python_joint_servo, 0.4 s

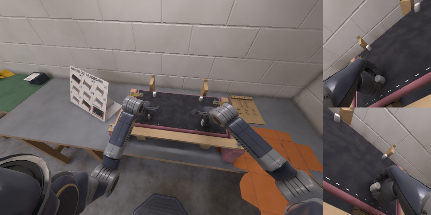R joints 46 51 -80 100 25 -78 46, 532 -158 184, 1 0 -100, 100 -1 1, 18, tips 14 31 124, 23 65 126, 4 63 126, -10 43 56, -22 42 51. L joints 14 23 -25 100 2 -84 13, 531 163 174, 0 0 -100, -100 -1 0, 11, tips 13 -33 124, 25 -61 126, 4 -57 124, -10 -43 56, -22 -42 51. Torso joints 699. Base. Camera 111 13 738, 66 10 -75, 16 -99 0
right.servo_j([0.805, 0.888, -1.402, 1.750, 0.440, -1.353, 0.799])
right.gripper.move(0.018)
right.move_thumb(0.014, 0.031, 0.124)
right.move_index(0.023, 0.065, 0.126)
right.move_middle(0.004, 0.063, 0.126)
right.move_ring(-0.010, 0.043, 0.056)
right.move_little(-0.022, 0.042, 0.051)
left.servo_j([0.244, 0.395, -0.430, 1.739, 0.027, -1.466, 0.227])
left.gripper.move(0.011)
left.move_thumb(0.013, -0.033, 0.124)
left.move_index(0.025, -0.061, 0.126)
left.move_middle(0.004, -0.057, 0.124)
left.move_ring(-0.010, -0.043, 0.056)
left.move_little(-0.022, -0.042, 0.051)
torso.move(0.699)
base.move(0.000, 0.000, 0.000)

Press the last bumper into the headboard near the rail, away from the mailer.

right.servo_j([0.806, 0.887, -1.402, 1.749, 0.440, -1.352, 0.798])
right.gripper.move(0.034)
right.move_thumb(0.015, 0.022, 0.124)
right.move_index(0.024, 0.071, 0.126)
right.move_middle(0.006, 0.071, 0.125)
right.move_ring(-0.010, 0.042, 0.060)
right.move_little(-0.022, 0.041, 0.054)
left.servo_j([0.241, 0.401, -0.430, 1.738, 0.029, -1.469, 0.230])
left.gripper.move(0.000)
left.move_thumb(0.019, -0.065, 0.110)
left.move_index(0.021, -0.043, 0.119)
left.move_middle(0.005, -0.045, 0.118)
left.move_little(-0.021, -0.042, 0.051)
